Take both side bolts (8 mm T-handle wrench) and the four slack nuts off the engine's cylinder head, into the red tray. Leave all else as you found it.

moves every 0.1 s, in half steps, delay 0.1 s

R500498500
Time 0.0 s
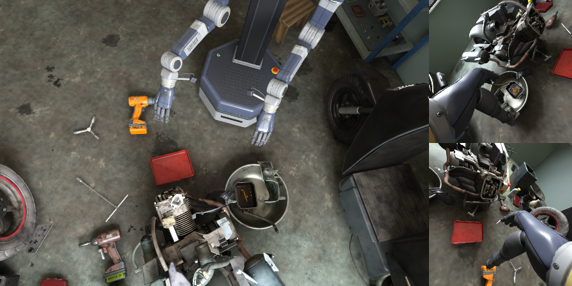C567 R480790405500600500476500403096t515488623i521606624m504606625r487607622l472604602e529726493 L582791383500600500524500597096t515512623i521394624m504394625r487393622l472396602e632727473

B503498500
B511492500
L500498500 B523485500
R498504500 L498500500 B534478500
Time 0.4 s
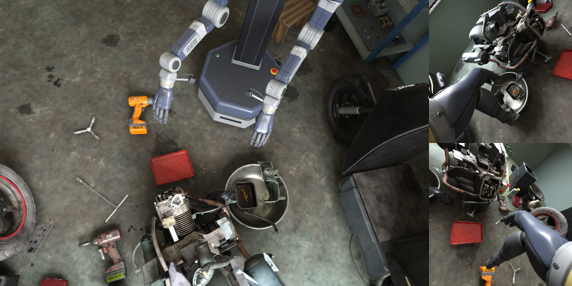C567 R477789403500600500476500403096t515488623i521606624m504606625r487607622l472604602e527726491 L579791381500600500524500597096t515512623i521394624m504394625r487393622l472396602e630727471

B542472500
B548468500
B551466500
B551466500
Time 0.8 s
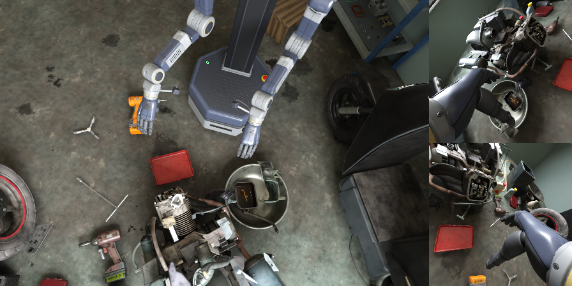C567 R460790387500600500476500403096t515488623i521606624m504606625r487607622l472604602e511726477 L562791365500600500524500597096t515512623i521394624m504394625r487393622l472396602e615727457

B549468500
B544471500
B537476500
B527482500
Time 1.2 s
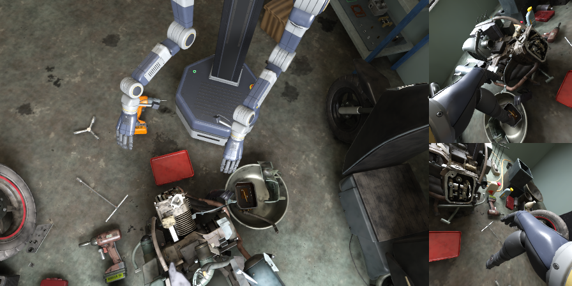C567 R442791370500600500476500403096t515488623i521606624m504606625r487607622l472604602e493726460 L544791348500600500524500597096t515512623i521394624m504394625r487393622l472396602e596727440

B517489500
hold
hold
B500500500
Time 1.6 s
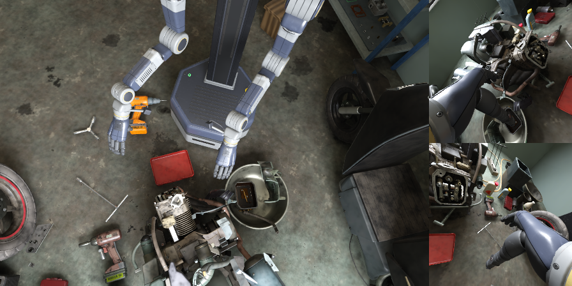C567 R437790365500600500476500403096t515488623i521606624m504606625r487607622l472604602e485726453 L539791344500600500524500597096t515512623i521394624m504394625r487393622l472396602e589727433

hold
R498504498 L498500498
R498506500e498506498 Le500506500
R500506502e500510500
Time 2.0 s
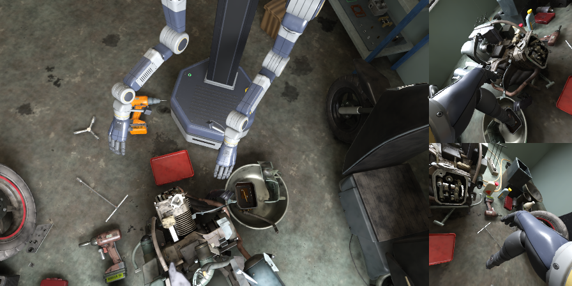C567 R436791365500600500476500403096t515488623i521606624m504606625r487607622l472604602e485726453 L539791343500600500524500597096t515512623i521394624m504394625r487393622l472396602e589727433

R502508502e500512500 Le500512500
R502512500e500514498 Le500514500
R502516500e500518498 Le500518500
R500518500e500520498 Le500520500
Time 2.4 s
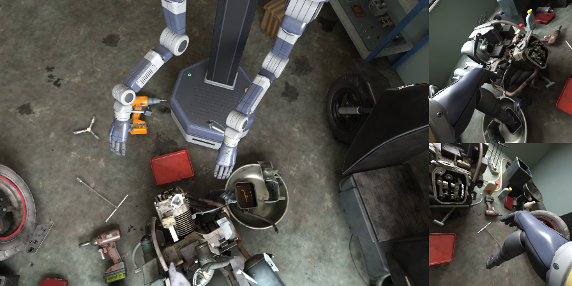C567 R437793365500600500476500403096t515488623i521606624m504606625r487607622l472604602e485729453 L539791343500600500524500597096t515512623i521394624m504394625r487393622l472396602e589729433

R500520502e498522500 Le500522500
R500522502e498524500 Le500524500
R500526502e500528500 L500498502e500528500
R502528500e500530498 Le500530500
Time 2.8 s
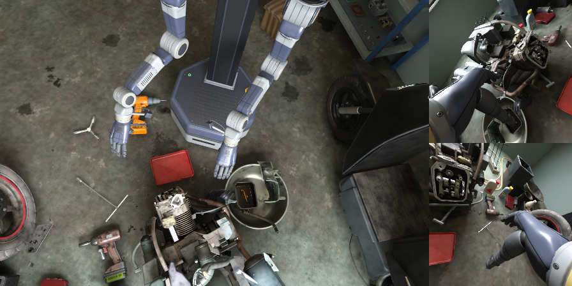C567 R436798365500600500476500403096t515488623i521606624m504606625r487607622l472604602e485734453 L539791343500600500524500597096t515512623i521394624m504394625r487393622l472396602e589734434

R502530500e500532498 Le498532498
R500530500e500532498 Le498534498
R500532500e498536500 Le498536496
R500534502e498538500 Le498538496
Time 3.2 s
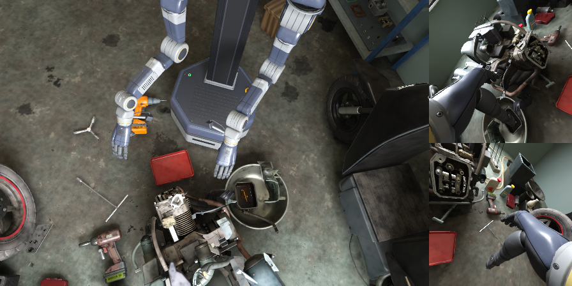C567 R437806365500600500476500403096t515488623i521606624m504606625r487607622l472604602e485741452 L539791344500600500524500597096t515512623i521394624m504394625r487393622l472396602e589741434

R500538502e500538500 Le497538494
R502538500e500538498 Le497538494
R502540500e500540498 L500498500e497540492
R500540500e500542498 Le495542491
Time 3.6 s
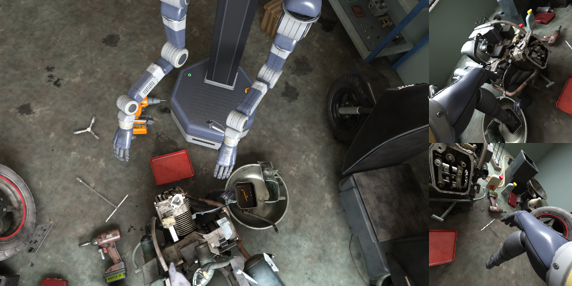C567 R437814365500600500476500403096t515488623i521606624m504606625r487607622l472604602e485749453 L539791344500600500524500597096t515512623i521394624m504394625r487393622l472396602e589749433

R500542502e498542500 Le495542489
R500544502e498542500 Le495540489
R502544502e500540498 L502498500e493540487
R500544500e500540498 Le493540487
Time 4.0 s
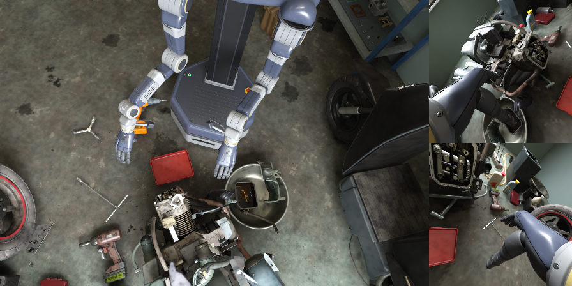C567 R436824366500600500476500403096t515488623i521606624m504606625r487607622l472604602e485758453 L539791343500600500524500597096t515512623i521394624m504394625r487393622l472396602e588758432

R500544500e498540498 Le494540485
R500540500e498540498 Le494540485
R502538500e500540498 Le492538483
R500538500e500540498 Le492538483
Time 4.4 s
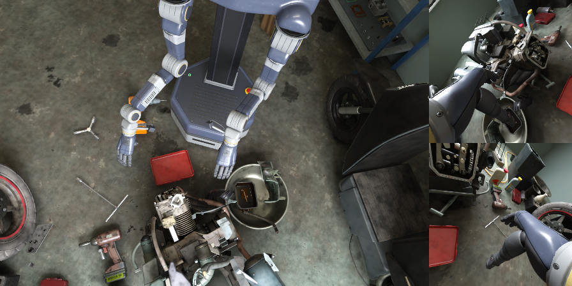C567 R437834365500600500476500403096t515488623i521606624m504606625r487607622l472604602e485767452 L539790343500600500524500597096t515512623i521394624m504394625r487393622l472396602e587767429

R500538500e498540500 Le492538481
R500538500e498540500 Le490538481
R500538500e500540500 Le490538479
R500540502e500540498 Le488538477
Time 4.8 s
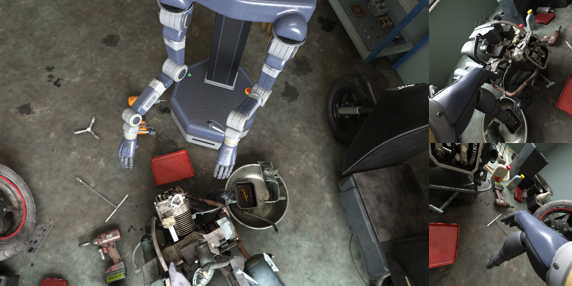C567 R436843365500600500476500403096t515488623i521606624m504606625r487607622l472604602e485776452 L539790343500600500524500597096t515512623i521394624m504394625r487393622l472396602e585775425

R502540500e500542500 Le488536477
R502540500e500540500 Le488536477
R500538502e500540500 Le489534475
R500538502e500540498 Le487534474
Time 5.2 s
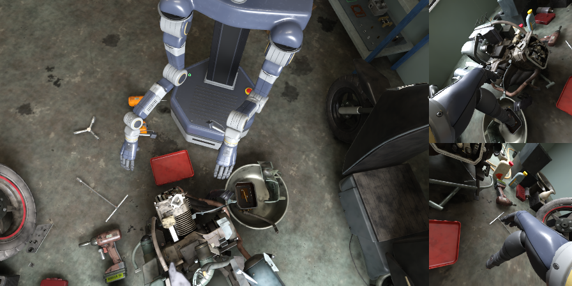C567 R437852365500600500476500403096t515488623i521606624m504606625r487607622l472604602e485785452 L539790343500600500524500597096t515512623i521394624m504394625r487393622l472396602e583784420

R500538500e500540498 Le487534474
R500536500e500540500 Le487532472
R500534500e500540500 Le487530472
R500532500e500540500 Le485530472
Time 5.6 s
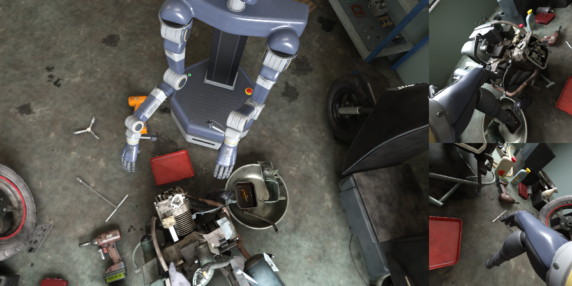C567 R436860365500600500476500403096t515488623i521606624m504606625r487607622l472604602e485794452 L539790343500600500524500597096t515512623i521394624m504394625r487393622l472396602e580791415

R500530500e500540500 L500500502e485528470
R500528502e500538500 Le487526472
R502528502e500532500 L502500500e488520477
R502526500e500526500 Le490516481
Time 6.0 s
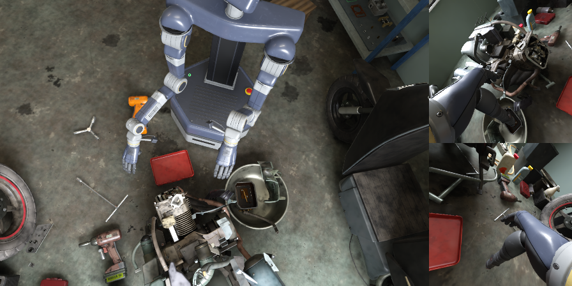C567 R436867365500600500476500403096t515488623i521606624m504606625r487607622l472604602e485802453 L539791343500600500524500597096t515512623i521394624m504394625r487393622l472396602e577797409

R500522500e498522498 Le492514483
R500518500e498520498 Le492512485
R500516500e498518498 Le493510487
R500514500e500516500 Le493510489
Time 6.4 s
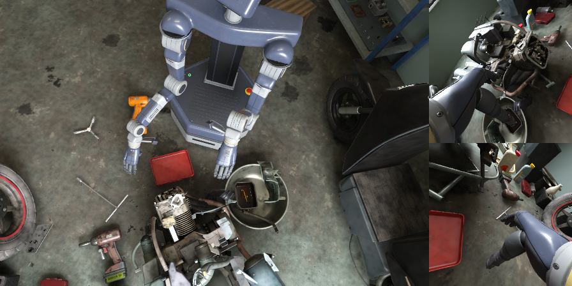C567 R437872365500600500476500403096t515488623i521606624m504606625r487607622l472604602e485808453 L539791343500600500524500597096t515512623i521394624m504394625r487393622l472396602e575800405

R500512500e500512500
R502510500e500510500
R500506500e500506500
R500504500
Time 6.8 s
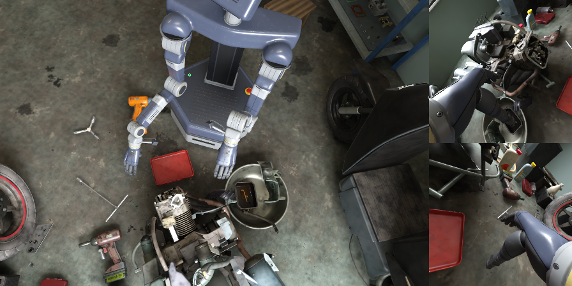C567 R437874365500600500476500403096t515488623i521606624m504606625r487607622l472604602e485810453 L539790343500600500524500597096t515512623i521394624m504394625r487393622l472396602e573802403

hold
L500502502
hold
hold
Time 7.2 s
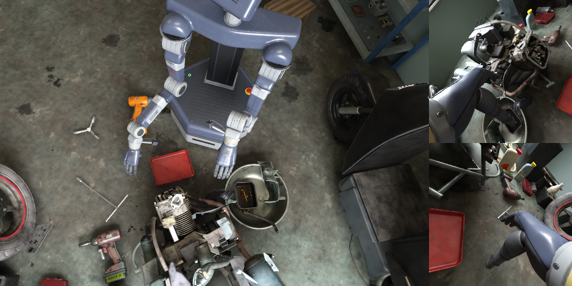C567 R437875365500600500476500403096t515488623i521606624m504606625r487607622l472604602e485811453 L539791344500600500524500597096t515512623i521394624m504394625r487393622l472396602e573802402

R501498494494496499500t500501501i500499501m500498500r500498500l500499501
R497498488488492501500t500510501i500490501m500490500r500490500l500493504
R494498477482488502500t500512501i500487501m500488500r500488500l500492504
R493496469476484501500t500514501i500487500m500488500r500489500l501492504
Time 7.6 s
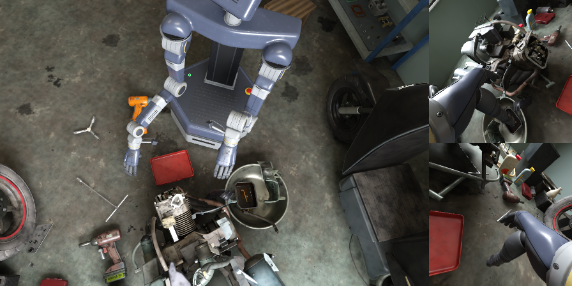C567 R436875363500600494480494402089t515495624i521598625m504600625r488600622l472600605e485811452 L539791344500600500524500597096t515512623i521394624m504394625r487393622l472396602e573802403

R492496465472482501500t500513500i500488500m500488500r500488500l501492503
R492496465472480503500t500512500i500488500m500488500r500488500l500492503
R492496465472480503500t500512500i500488500m500488500r500488500l500490502
R492496465472482503500t500511500i500488500m500488500r500488500l500486501
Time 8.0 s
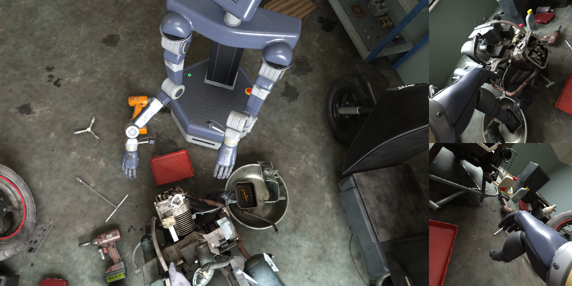C567 R435874355501597474494474404057t515511624i521582625m504584625r488584622l472589609e482810449 L539791343500600500524500597096t515512623i521394624m504394625r487393622l472396602e573802403

R492496465472482503500t500510500i500489500m500488500r500488500
R492496467474482503500t500508500i500495500m500495500r500495500l500491499
R493496475480486502500t500502500i500497500m500495500r500496500l500497499
R496496485488492501500t500503500l500496500
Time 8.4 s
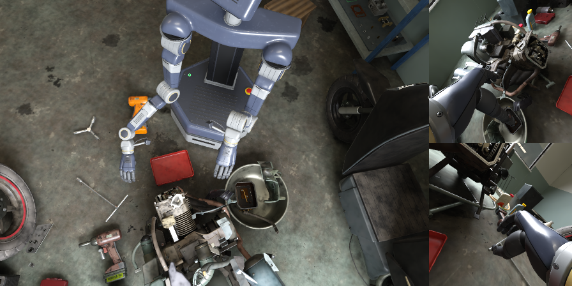C567 R433873347504590456507456411034t515522625i521570625m504572625r488572622l473574609e476808441 L539791343500600500524500597096t515512623i521394624m504394625r487393622l472396602e573802403

R499498494494496501500t500507498i500495499m500497499r500498500
R500498498t500502500i500499500m500499500
Ri500501500
hold
hold
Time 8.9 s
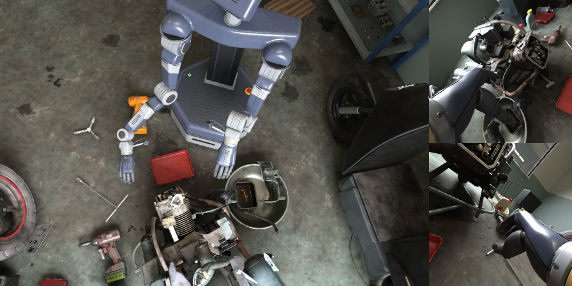C567 R432873345505588452509452413029t515525624i521569625m504569625r488570622l472572609e474807438 L539791344500600500524500597096t515512623i521394624m504394625r487393622l472396602e573802403

hold
hold
hold
R502498502
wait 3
R500502500 L502504500
R500514500e498518498 L502516500e500518498
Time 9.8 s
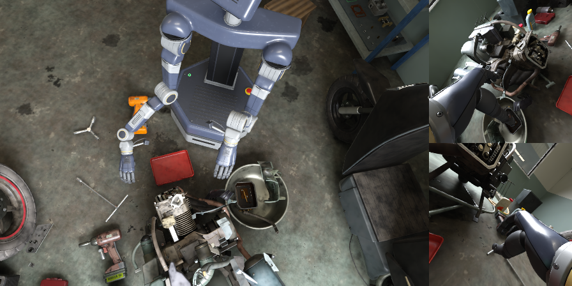C567 R433873345505588453509452413030t515524624i521569625m504569625r488570622l472572609e474807439 L539791343500600500524500597096t515512623i521394624m504394625r487393622l472396602e573802403

R500532500e500536498 L500532500e500534496
R500544500e498542498 L500544500e500544500
R500546500e494540495 L500546500e502544504
R500542500e496540498 L502544502e502542502
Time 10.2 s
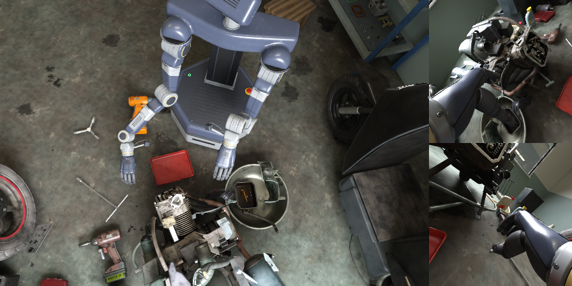C567 R433880345505588453509452413030t515524624i521569625m504569625r488570622l472572609e474813438 L539797343500600500524500597096t515512623i521394624m504394625r487393622l472396602e574809403

R500530500e504542502 L502532502e497538494
R500512500e504528504 L502514502e495522491
hold
L500498500
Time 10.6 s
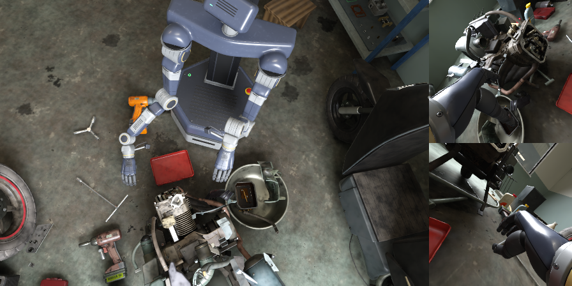C567 R433887345505588453509452413030t515524624i521569625m504569625r488570622l472572609e474821438 L539805343500600500524500597096t515512623i521394624m504394625r487393622l472396602e573816402

hold
R500500500
R502500502
R515498512504498500500
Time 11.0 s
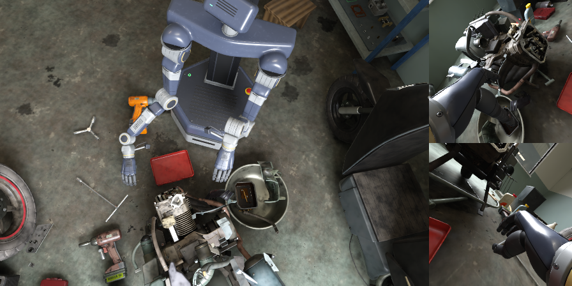C567 R433887345505588453509452413030t515524624i521569625m504569625r488570622l472572609e474821438 L539804343500600500524500597096t515512623i521394624m504394625r487393622l472396602e573816402

R531496526508496501500
R552496544514494504500
R568496558518492504500
R577496565520492504500
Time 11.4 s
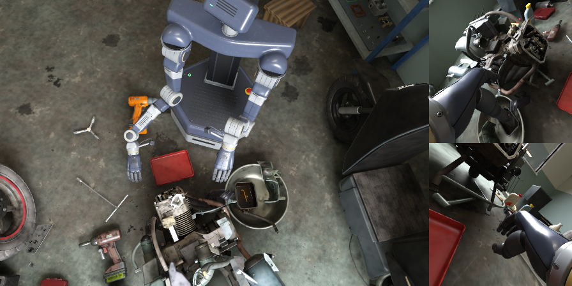C567 R441886353505592460513460409030t515524624i521569625m504569625r488570622l472572609e480823446 L539805343500600500524500597096t515512623i521394624m504394625r487393622l472396602e573816402

R577496565522492504500
R577496565522492504500
R578496563522492504500
R578496563522490502500
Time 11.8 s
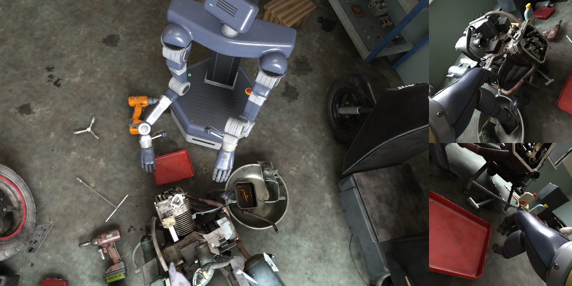C567 R458886368503597476520475405030t515524624i521569625m504569625r488570622l472572609e490825463 L539805343500600500524500597096t515512623i521394624m504394625r487393622l472396602e573816402

R577496565522490502500
R577498565520492504500
R575500565520492504500
R564514559518492504500
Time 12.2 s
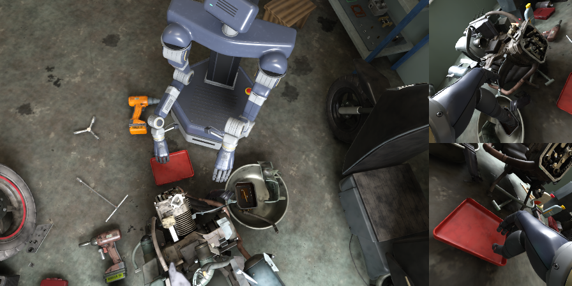C567 R475885382501600491527491404030t515524624i521569625m504569625r488570622l472572609e494822478 L539805343500600500524500597096t515512623i521394624m504394625r487393622l472396602e573816402

R544530553514494502500
R522538539508498501500
R506536523
R499524512
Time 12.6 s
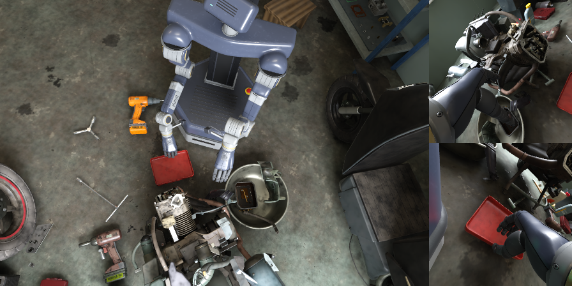C567 R483892393500600500530500405030t515524624i521569625m504569625r488570622l472572609e496819486 L539805343500600500524500597096t515512623i521394624m504394625r487393622l472396602e573816402

hold
hold
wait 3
R500498498
hold
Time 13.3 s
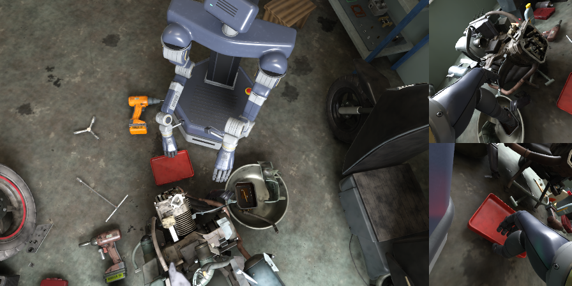C567 R483894394500600500530500405030t515524624i521569625m504569625r488570622l472572609e496819487 L539805343500600500524500597096t515512623i521394624m504394625r487393622l472396602e573816402

hold
R500500500
hold
R498500500
R490500497
R479502492
R459504485
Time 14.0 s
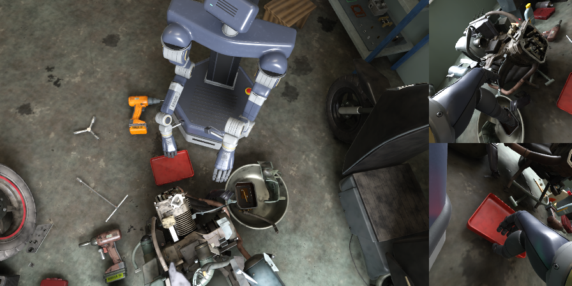C567 R482894393500600500530500405030t515524624i521569625m504569625r488570622l472572609e496820486 L539805343500600500524500597096t515512623i521394624m504394625r487393622l472396602e573816402

R444508480
R446512480
R457518485
R475528491
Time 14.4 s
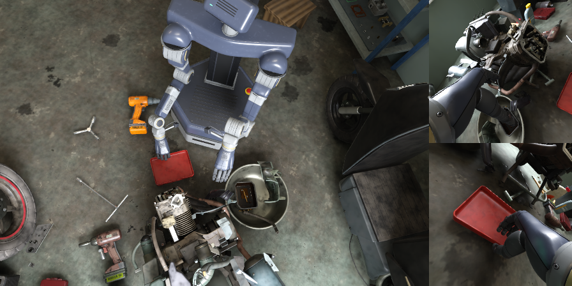C567 R471896389500600500530500405030t515524624i521569625m504569625r488570622l472572609e494822478 L539805343500600500524500597096t515512623i521394624m504394625r487393622l472396602e573816402

R488534497
R496528500
R498520500
R500510500
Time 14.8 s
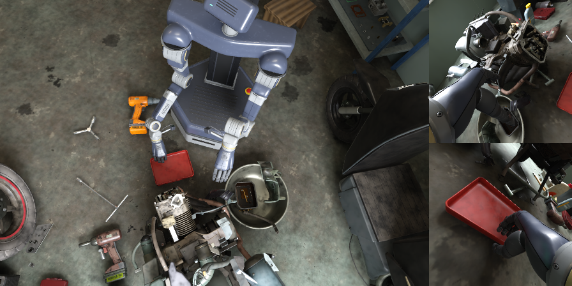C567 R468902388500600500530500405030t515524624i521569625m504569625r488570622l472572609e493823474 L539805343500600500524500597096t515512623i521394624m504394625r487393622l472396602e573816402

hold
hold
Rt500504500i500497500m500496500r500496500l500497500
Rt500505500i500496500m500495500r500495500l500495500
Rt500505500i500496500m500495500r500495500l500495500
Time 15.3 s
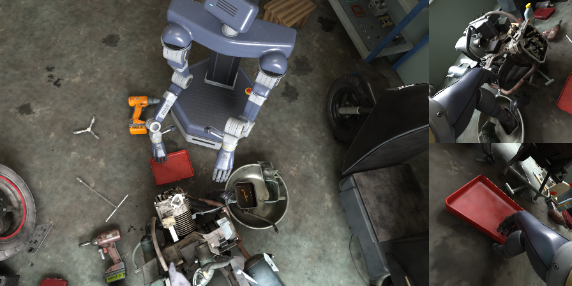C567 R468904388500600500530500405028t515525625i521569625m504568625r488569622l472571609e493823473 L539805343500600500524500597096t515512623i521394624m504394625r487393622l472396602e573816402

Rt500505500i500495500m500495500r500495500l500495500
Rt500504500i500495500m500495500r500495500l500494500
Rt500505500i500495500m500495500r500495500l500494500
Rt500505500i500495500m500494500r500494500l500494500
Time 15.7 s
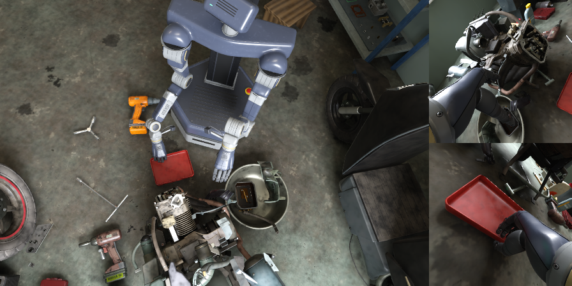C567 R468904388500600500530500405015t515532625i521562625m504561626r488562622l472564609e493823473 L539805343500600500524500597096t515512623i521394624m504394625r487393622l472396602e573816402

Rt500505500i500495500m500494500r500494500l500494500
Rt500505500i500495500m500494500r500494500l500494500
Rt500505500i500495500m500495500r500494500l500495500
Ri500495500m500499499
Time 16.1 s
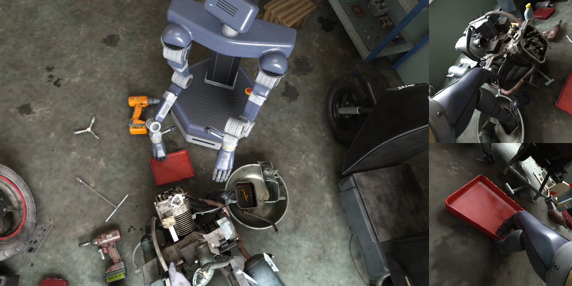C567 R468904388500600500530500405003t515538625i521556626m504554626r488555622l472556610e493823473 L539805343500600500524500597096t515512623i521394624m504394625r487393622l472396602e573816402

Rt500505498i500498499m500498498r500498499l501496500
R500500500t501513495i500495498m500496498r500497499
Rt502521491i499492496m500494497r501496498
Rt502522491i499491496
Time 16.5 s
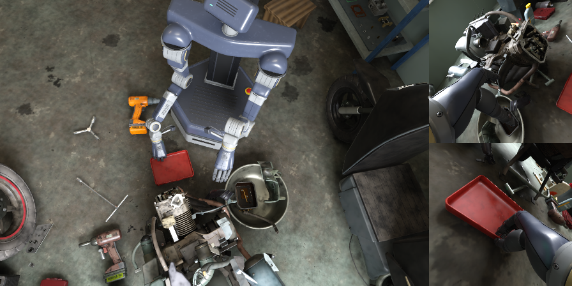C567 R468904388500600500530500405000t515539625i521553625m504553625r487553622l472551610e493823473 L539805343500600500524500597096t515512623i521394624m504394625r487393622l472396602e573816402

Ri499490496m501493497
R492498501l500499500
R481496504500502500500i499491496
R463496508500506500500
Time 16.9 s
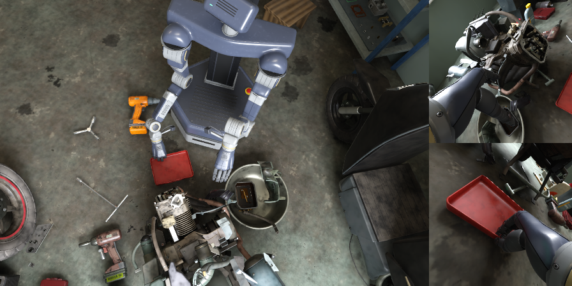C567 R467904388500600500530500405000t515540624i521553625m504553625r488552622l473550610e493824473 L539805343500600500524500597096t515512623i521394624m504394625r487393622l472396602e573816402

R449496510500510500500
R436496513500512500500
R430496514500514500500
R428498516500514500500
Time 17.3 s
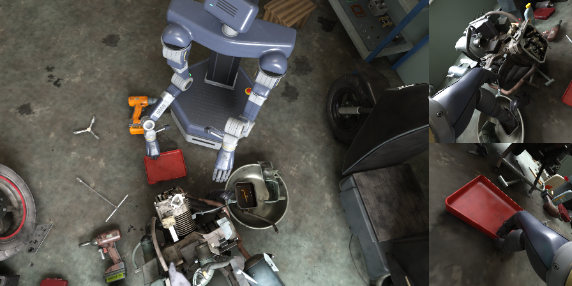C567 R457903390500600500524500403000t515540624i520552625m504553626r488553622l473549610e493824470 L539805343500600500524500597096t515512623i521394624m504394625r487393622l472396602e573816402

R426498514500514500500
R426498514500514500500
R426498514500514500500
R426498514500512500500
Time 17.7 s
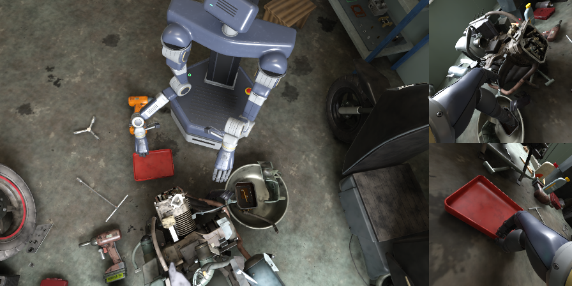C567 R441904394500600500514500401000t515540624i520552625m504553626r488553622l473549610e490825462 L539805343500600500524500597096t515512623i521394624m504394625r487393622l472396602e573816402

R428496514500512502500
R426496512500514502500
R426498512502514500500
R426496510502514500500
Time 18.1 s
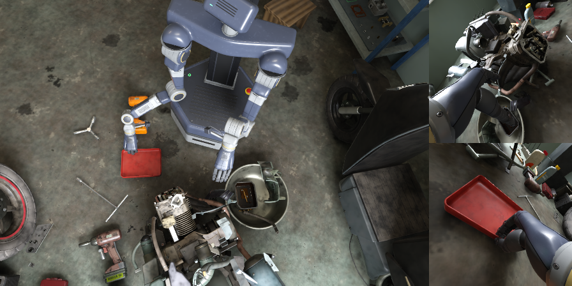C567 R425904397500600499505499400000t515540624i520552625m504553626r488553622l473550610e484825453 L539805343500600500524500597096t515512623i521394624m504394625r487393622l472396602e573816402

R426496510500514500500
R424496510500514500500
R426498510500514502500
R435498509500512502500
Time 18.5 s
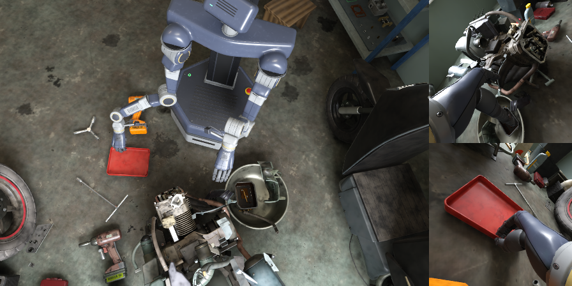C567 R409904399501600500495500400000t515540624i520552625m504553626r488553622l473549610e473822444 L539805343500600500524500597096t515512623i521394624m504394625r487393622l472396602e573816402

R443498508500510500500i500492497
R457498505500508500500
R474498503500506502500
hold
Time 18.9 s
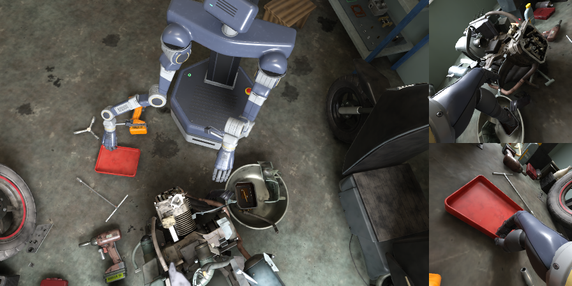C567 R396904401501600500488500401000t515540624i521553625m504553626r488553622l473549610e462818440 L539805343500600500524500597096t515512623i521394624m504394625r487393622l472396602e573816402

R496498502
hold
hold
Rt501517494i500494498m500495498
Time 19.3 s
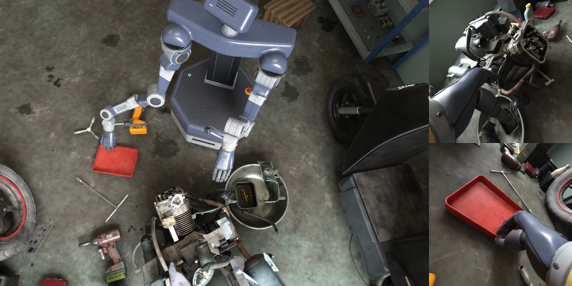C567 R395904401500600500487499401000t515540624i521552625m504553626r488553622l473549610e461818440 L539805343500600500524500597096t515512623i521394624m504394625r487393622l472396602e573816402

Rt500507498i500498499m500498499r500499499
Rt500499500i500501500m500501500r500501500l500501500
Rt500498500i500502500m500502500r500502500l500502500
Rt500497500i500503500m500503500r500503500l500504500
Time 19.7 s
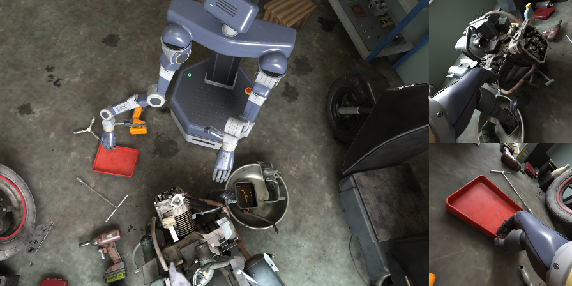C567 R395904401500600500487499401001t515538625i521554625m504554626r488554622l473550610e461818440 L539805343500600500524500597096t515512623i521394624m504394625r487393622l472396602e573816402

Rt500496500i500504500m500504500r500504500l500505500
Rt500490500i500511500m500512500r500513500l500519500
Rt500489500i500512501m500513500r500514500
hold
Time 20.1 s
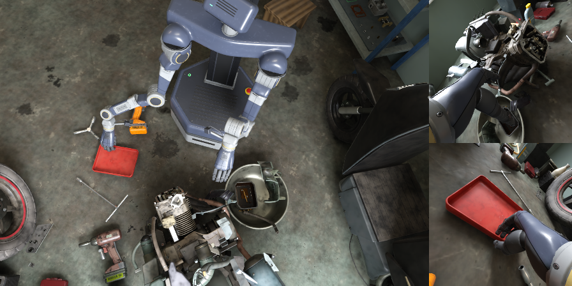C567 R395904401500600500487500401017t515531625i521562625m504563626r488563622l473563610e461818440 L539805343500600500524500597096t515512623i521394624m504394625r487393622l472396602e573816402

Ri500505500l500505499
hold
hold
hold
hold
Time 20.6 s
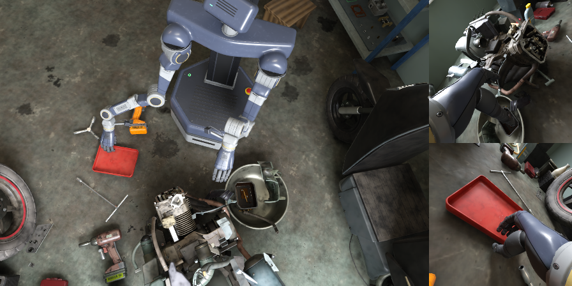C567 R395904401500600500487500401030t515525625i521569625m504569626r488570622l473572609e461818440 L539805343500600500524500597096t515512623i521394624m504394625r487393622l472396602e573816402

hold
R500484500
R500464500
R502442498
R506424497
